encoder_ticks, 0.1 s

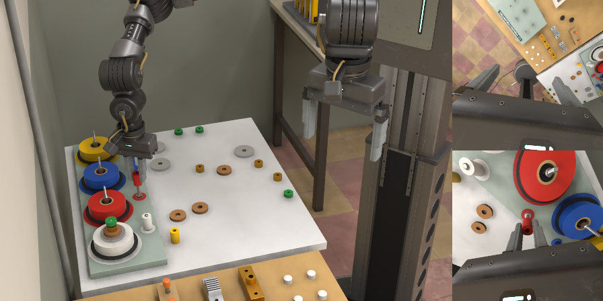R joints 73 55 -102 82 -63 -6 -84, 488 -470 86, -1 0 -100, 35 -94 0, 21. L joints 126 6 -126 73 -71 43 152, 603 142 468, 0 0 -100, 0 -100 0, 110. Torso joints 934. Base. Camera 1431 542 1041, -66 -51 -54, -60 80 -3
2874,2671,889,2977,1330,1977,1094,21,3480,2120,612,2876,1238,2537,3778,110,934,0,0,2048

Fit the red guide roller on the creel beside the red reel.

2847,2657,886,2949,1360,1976,1080,11,3479,2120,612,2876,1238,2537,3778,110,934,0,0,2048
